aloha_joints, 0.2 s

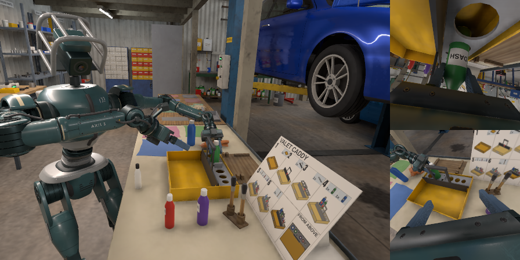R joints 97 18 -89 95 97 -38 0, 469 149 270, 18 79 -58, 98 -22 0, 110. L joints 120 106 -130 94 -52 50 -67, 414 497 107, 63 -47 -62, 60 80 0, 45. Torso joints 411. Base. Camera 1032 -444 588, -60 74 -31, 77 64 4
[2.097, 1.852, -2.261, 1.640, -0.903, 0.867, -1.164, 0.41, 1.693, 0.311, -1.548, 1.662, 1.686, -0.668, 0.004, 1.00, 0.411, 0.000, 0.000, 0.000]

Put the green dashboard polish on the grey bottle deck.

[2.098, 1.848, -2.281, 1.633, -0.889, 0.854, -1.184, 0.35, 1.692, 0.311, -1.548, 1.662, 1.686, -0.668, 0.003, 1.00, 0.411, 0.000, 0.000, 0.000]
